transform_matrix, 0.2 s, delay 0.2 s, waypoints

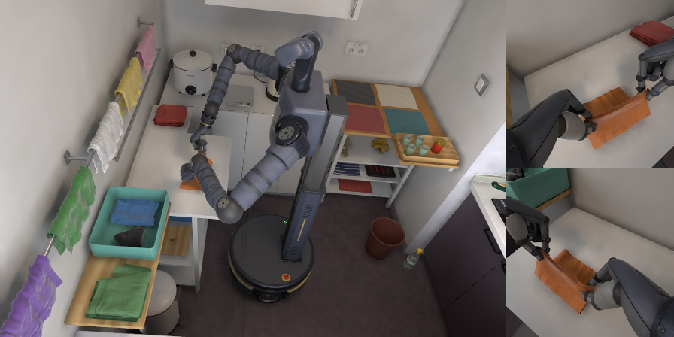R 441 -69 95, -34 37 -86, 94 21 -28, 0, tips 15 38 125, 17 52 126, 6 45 63, -10 43 56, -22 42 51. L 450 73 96, -33 -38 -87, -94 18 28, 0, tips 15 -40 125, 16 -53 126, 6 -45 63, -10 -43 56, -22 -42 51. Base. Camera 253 1202 1370, -4 -69 -73, -99 -5 9
right matrix: -0.079 0.936 -0.343 0.441 0.906 0.211 0.367 -0.069 0.416 -0.282 -0.865 0.095; gripper: 0.000; thumb: 0.015 0.038 0.125; index: 0.017 0.052 0.126; middle: 0.006 0.045 0.063; ring: -0.010 0.043 0.056; little: -0.022 0.042 0.051
left matrix: -0.051 -0.943 -0.329 0.450 -0.909 0.180 -0.376 0.073 0.414 0.280 -0.866 0.096; gripper: 0.000; thumb: 0.015 -0.040 0.125; index: 0.016 -0.053 0.126; middle: 0.006 -0.045 0.063; ring: -0.010 -0.043 0.056; little: -0.022 -0.042 0.051
base: 0.000 0.000 0.000

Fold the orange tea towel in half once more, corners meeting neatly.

right matrix: -0.099 0.948 -0.301 0.446 0.906 0.211 0.366 -0.069 0.411 -0.237 -0.881 0.108; thumb: 0.018 0.063 0.115; index: 0.021 0.029 0.115; middle: 0.006 0.044 0.064; little: -0.021 0.041 0.052
left matrix: -0.070 -0.955 -0.288 0.457 -0.908 0.181 -0.378 0.072 0.413 0.235 -0.880 0.108; thumb: 0.018 -0.064 0.115; index: 0.021 -0.029 0.115; little: -0.021 -0.041 0.051
